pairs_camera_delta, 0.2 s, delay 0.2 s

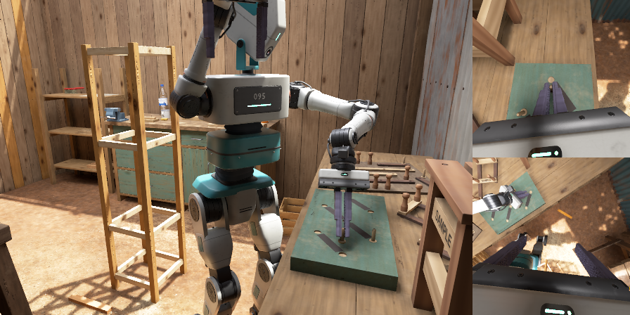R 1 -253 794, 1 96 27, -87 14 -48, 128. L 281 198 864, -8 97 -24, -98 -4 17, 9. Base. Camera 515, -1 -96 -27

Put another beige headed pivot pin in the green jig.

R: position x=+0 y=+0 z=+0 | L: position x=-4 y=+14 z=-27 rotation rx=+7.2 ry=+0.0 rz=-1.7 grip=-9 | base forward=+0 left=+0 turn_left=+0.0
